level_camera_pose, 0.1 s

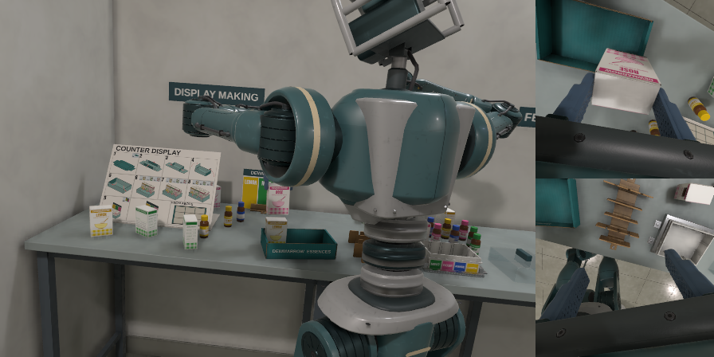R 393 133 1137, 0 100 0, 91 0 42, 90. L 53 268 1130, 2 100 -1, -99 2 -14, 66. Base. Camera 482, 2 21 98, 100 -7 0
R598533534500600500591500542090 L513567533502600499401502486066 B500500500

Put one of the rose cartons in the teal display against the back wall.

L513567533502600499401502486065 B498474501
